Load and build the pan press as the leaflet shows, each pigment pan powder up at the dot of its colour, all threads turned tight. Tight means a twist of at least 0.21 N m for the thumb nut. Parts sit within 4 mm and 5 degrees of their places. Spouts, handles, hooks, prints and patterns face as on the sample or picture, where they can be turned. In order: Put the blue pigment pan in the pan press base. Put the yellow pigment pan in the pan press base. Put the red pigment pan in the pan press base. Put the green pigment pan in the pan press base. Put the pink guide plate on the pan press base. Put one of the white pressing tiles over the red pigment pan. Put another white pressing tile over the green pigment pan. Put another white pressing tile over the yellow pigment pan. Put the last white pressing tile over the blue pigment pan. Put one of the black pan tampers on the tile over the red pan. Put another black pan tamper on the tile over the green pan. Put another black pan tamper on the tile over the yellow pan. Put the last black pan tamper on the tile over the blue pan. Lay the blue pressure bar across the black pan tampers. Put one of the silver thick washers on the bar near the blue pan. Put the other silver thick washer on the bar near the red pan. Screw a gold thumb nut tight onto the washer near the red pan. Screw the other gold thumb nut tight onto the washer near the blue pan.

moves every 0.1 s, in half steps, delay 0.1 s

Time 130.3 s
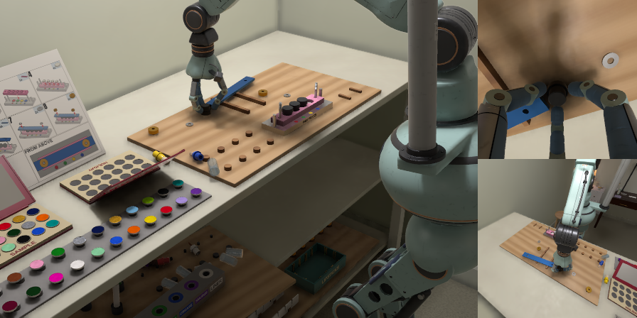C530 R469689648499600500400499504033t500475647i521512647m479512647e531574616

Rt500505500i495497500m505497500
Rt500505500
Rt500505500i495497500m505497500
Rt500505500i495497500m505497500
Rt500505500i495497500m505497500
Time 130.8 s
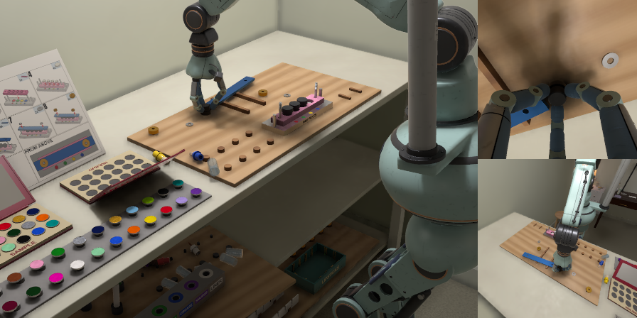C530 R469689648499600500400499504021t500481647i516509647m484509647e531573616

Rt500502499i497498498m503498498
Rt500505497i492496496m507496496
Rt500509495i488493493m511493493
Rm512493493
